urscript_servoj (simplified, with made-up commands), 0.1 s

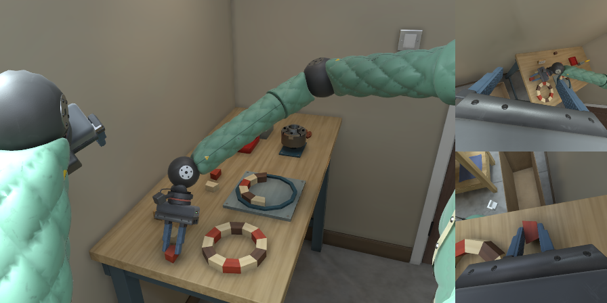R joints 75 33 -103 91 -73 46 -56, 764 6 852, -11 56 -82, 98 20 0, 27. L joints 38 43 -11 128 -113 90 32, 711 257 1270, 57 -49 -66, -39 -87 31, 110. Torso joints 789. Base. Camera 227 547 1539, 47 -75 -47, -86 -51 -5
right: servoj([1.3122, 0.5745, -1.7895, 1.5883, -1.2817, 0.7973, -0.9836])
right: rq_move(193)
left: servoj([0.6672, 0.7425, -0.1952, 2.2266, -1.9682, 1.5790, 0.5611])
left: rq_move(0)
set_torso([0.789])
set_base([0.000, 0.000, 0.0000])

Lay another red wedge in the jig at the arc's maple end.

right: servoj([1.3550, 0.6274, -1.8186, 1.6630, -1.3044, 0.7574, -0.8873])
right: rq_move(255)
left: servoj([0.6677, 0.7423, -0.1955, 2.2280, -1.9686, 1.5797, 0.5623])
set_base([0.000, 0.000, -0.0004])
